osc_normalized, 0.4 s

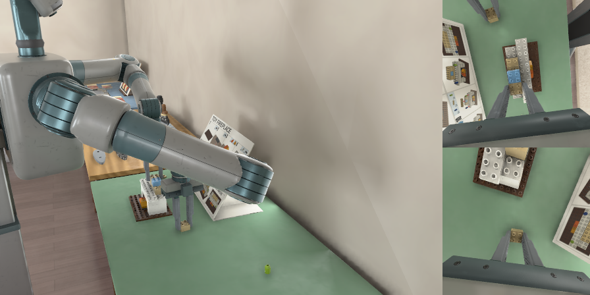R 404 -135 19, 0 0 -100, 99 -11 0, 30. L 416 102 103, 0 0 -100, -97 25 0, 37. Base. Camera -115 -1091 675, 54 77 -34, 82 -58 0

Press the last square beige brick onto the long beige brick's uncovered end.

[0.000, -0.004, 0.180, 0.000, 0.000, 0.000, 0.68, -0.002, 0.003, 0.150, 0.000, 0.000, 0.000, 0.42, 0.000, 0.000, 0.000]
